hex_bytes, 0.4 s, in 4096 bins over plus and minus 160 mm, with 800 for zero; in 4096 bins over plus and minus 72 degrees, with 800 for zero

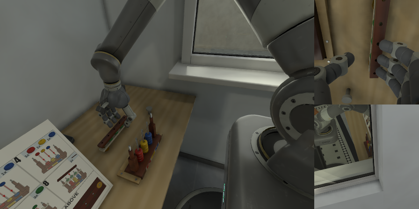R -185 420 464, -6 100 3, -93 -7 37, 43, tips 0 -36 175, 30 31 178, 0 31 178, -30 31 177. Base. Camera 511, -3 59 81, 100 5 0

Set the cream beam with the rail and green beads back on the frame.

7F6926A2B800800800B638007E77FE80081280280081280280080F803800800800
